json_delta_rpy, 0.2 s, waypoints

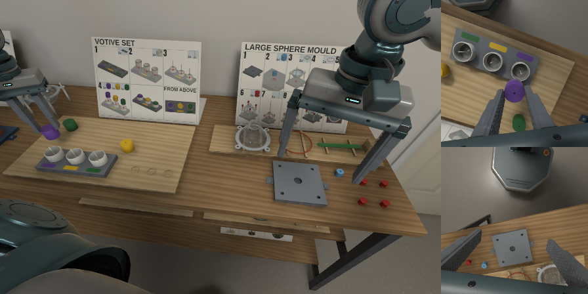R 442 -3 1097, 0 0 -100, 0 100 0, 128. L 310 733 992, 0 1 -100, -75 66 0, 39. Base. Camera 125 41 1407, 61 32 -72, 47 -88 0

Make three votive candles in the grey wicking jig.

{"right": {"position": {"x": 0.4, "y": 0.2, "z": -0.1}, "rotation": {"roll": -0.1, "pitch": -0.1, "yaw": 0.0}}, "left": {"position": {"x": -30.8, "y": -5.6, "z": -6.1}, "rotation": {"roll": -0.7, "pitch": 0.1, "yaw": 1.0}, "grip": 0.27}, "base": {"forward": 0.0, "left": -0.1, "turn_left": 0.0}}
